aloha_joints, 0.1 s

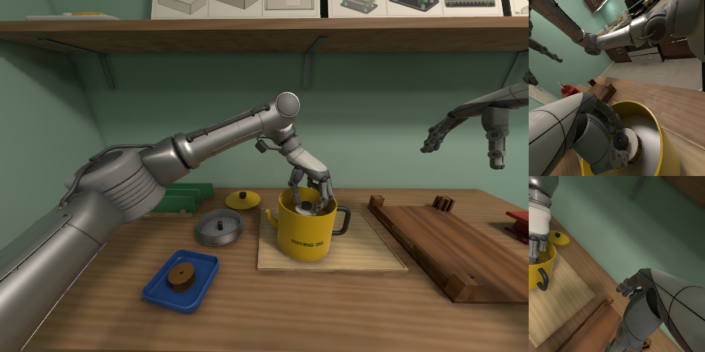R joints 0 96 54 112 101 -104 28, 409 -538 292, 0 0 -100, 100 0 0, 104, tips 9 -10 133, 25 112 135, 7 113 135, -11 113 131. L joints 103 13 -55 72 122 -82 -45, 506 -235 149, 1 0 -100, 65 76 1, 36, tips 14 -23 134, 26 -75 135, 7 -75 135, -11 -45 66. Torso joints 558. Base. Head -14 24. Camera 144 -26 411, 89 -22 -41, -24 -97 0
[1.802, 0.223, -0.966, 1.264, 2.134, -1.437, -0.779, 0.34, 0.014, -0.023, 0.134, 0.026, -0.075, 0.135, 0.007, -0.075, 0.135, -0.011, -0.045, 0.066, 0.006, 1.680, 0.949, 1.960, 1.771, -1.818, 0.494, 1.00, 0.009, -0.010, 0.133, 0.025, 0.112, 0.135, 0.007, 0.113, 0.135, -0.011, 0.113, 0.131, 0.558, 0.000, 0.000, 0.000, -0.243, 0.419]

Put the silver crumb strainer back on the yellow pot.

[1.844, 0.232, -0.955, 1.227, 2.168, -1.465, -0.785, 0.31, 0.015, -0.026, 0.134, 0.026, -0.073, 0.135, 0.007, -0.074, 0.135, -0.011, -0.043, 0.071, 0.007, 1.680, 0.950, 1.961, 1.771, -1.819, 0.495, 1.00, 0.009, -0.010, 0.133, 0.025, 0.112, 0.135, 0.007, 0.113, 0.135, -0.011, 0.113, 0.131, 0.558, 0.000, 0.000, 0.000, -0.246, 0.421]
